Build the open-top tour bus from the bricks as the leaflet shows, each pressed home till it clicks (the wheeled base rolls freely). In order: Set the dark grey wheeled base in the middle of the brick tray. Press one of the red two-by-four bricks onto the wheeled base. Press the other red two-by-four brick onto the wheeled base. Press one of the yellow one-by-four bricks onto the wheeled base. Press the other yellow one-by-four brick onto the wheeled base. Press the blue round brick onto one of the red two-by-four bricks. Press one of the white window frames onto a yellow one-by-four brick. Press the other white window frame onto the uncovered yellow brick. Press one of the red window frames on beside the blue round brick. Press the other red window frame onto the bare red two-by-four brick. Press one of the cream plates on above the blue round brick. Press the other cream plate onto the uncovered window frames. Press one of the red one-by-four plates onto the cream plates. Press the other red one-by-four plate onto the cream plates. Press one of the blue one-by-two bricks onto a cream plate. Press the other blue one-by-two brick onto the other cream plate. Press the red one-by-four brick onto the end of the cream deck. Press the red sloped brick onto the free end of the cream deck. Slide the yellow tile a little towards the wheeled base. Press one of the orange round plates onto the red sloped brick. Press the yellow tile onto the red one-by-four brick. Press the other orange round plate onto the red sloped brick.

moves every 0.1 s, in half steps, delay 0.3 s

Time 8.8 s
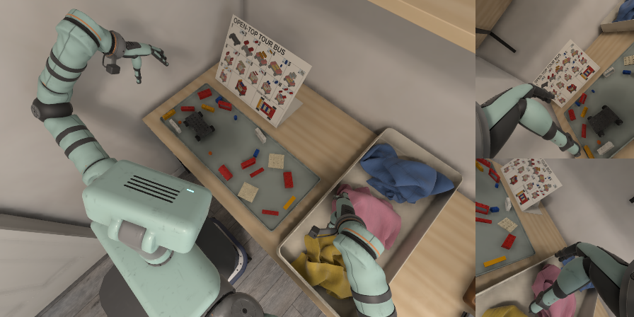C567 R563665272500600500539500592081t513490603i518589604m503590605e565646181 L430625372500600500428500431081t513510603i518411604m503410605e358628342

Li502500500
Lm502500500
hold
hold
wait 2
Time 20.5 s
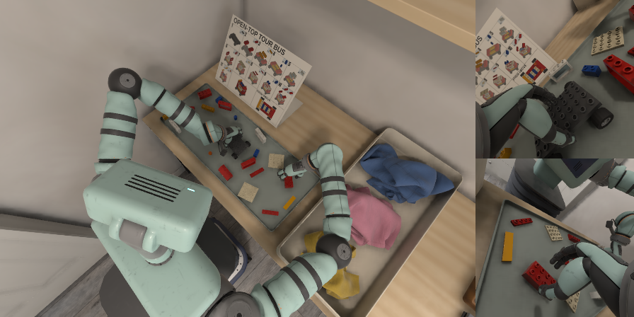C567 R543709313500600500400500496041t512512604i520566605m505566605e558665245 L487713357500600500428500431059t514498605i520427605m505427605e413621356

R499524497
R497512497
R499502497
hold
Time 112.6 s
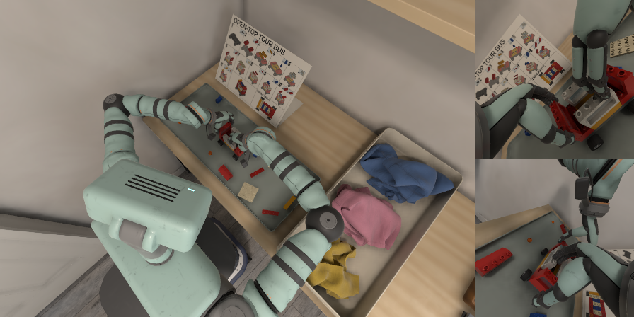C567 R494695339500600500432500573071t513497604i520581605m505580605e548644261 L478698365501600500427501432058t513498604i520427605m505426605e387657363

hold
Ri500499500
hold
hold
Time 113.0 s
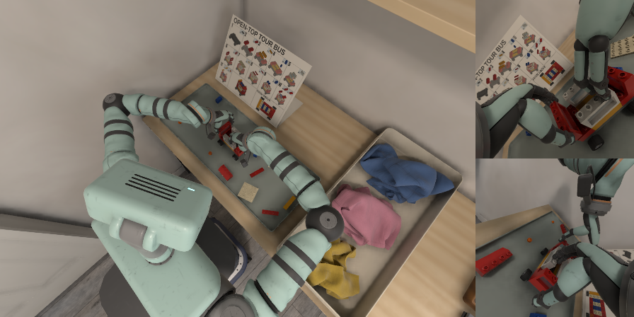C567 R494695340500600500432500573071t513497604i520581605m505580605e548644261 L478696365501600500427501432058t513497604i520427605m505426605e387656363

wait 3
Rm500501500 L501498498
L503502499503500499500
Lt502479499i500511499
L501500498
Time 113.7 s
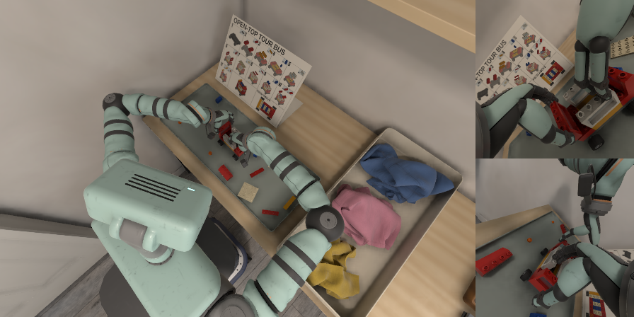C567 R494695340500600500432500573070t513497604i520580605m505580605e548644261 L478696365501600500427501432058t513497604i520427605m505426605e387656363

L499502497
L500502496
L500500496
hold
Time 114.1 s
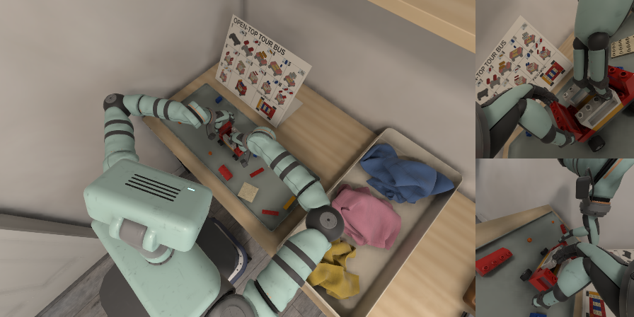C567 R494695340500600500432500573071t513497604i520580605m505581605e548644261 L479697366502600501427501432058t513498604i520427605m505426605e387657363

hold
L499458497
L500422500500502500500
R500494496 L499436513500510500500
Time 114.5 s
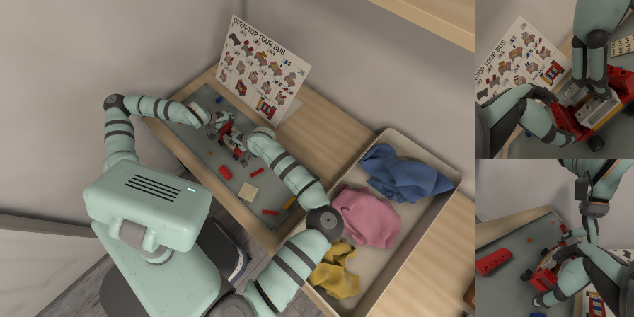C567 R494695339500600500432500573071t513497604i520580605m505581605e548644261 L479698366501600501427502432058t513498604i521427605m505426605e387657363

R500494496 L499470526500520500500
R499488497 L497488540500528500500
R502480496 L495494548500532500500
R509470484 L496498551502534501500
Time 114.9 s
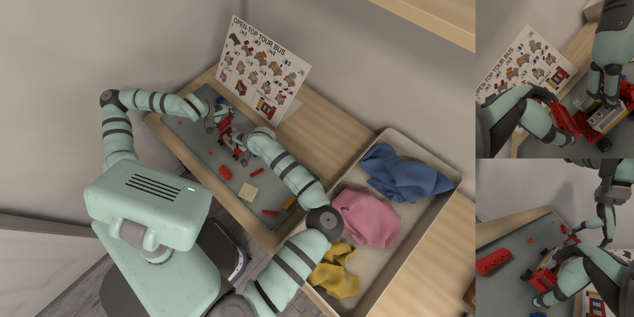C567 R494695339500600500432500573071t513497604i520580605m505581605e548644261 L478687367501600500425501434058t513498604i521427605m505427605e386651363

R518464466 L498502552502534501500
R532468444500502500500 L496508551502534501500e510532502
R543472430 L496510551502534501500
R548478421 L498514547502534501500
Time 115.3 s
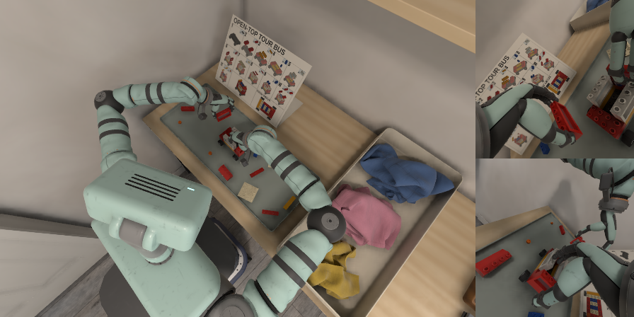C567 R494691338500600500432500574071t513497604i520580605m505581605e549642260 L478686378501600500411501454058t513498604i521427605m505427605e383651362

R549484419 L496520547502534501500
R549486419497502501500 L496524547502534501500
R549490419 L498526543502534501500
R549492419 L498530539502534501500
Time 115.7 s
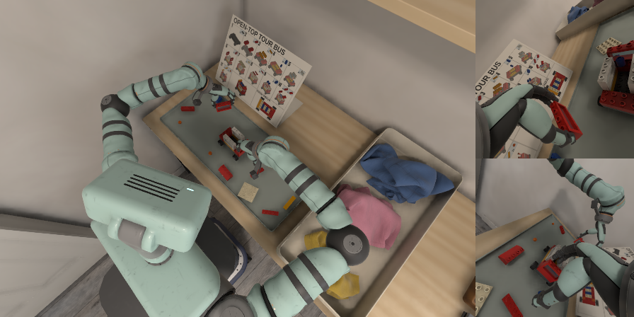C567 R503685325500600501433499574071t513497604i520580605m505581605e559638246 L477689389501600499402500478058t513498604i521427605m505427605e386657363

R549492417498500499500e521490411 L497534534502534501500
R549494417 L498540528502534501500
R549496417498502499500 L497542521502534501500
R549500417 L499538511503530499500
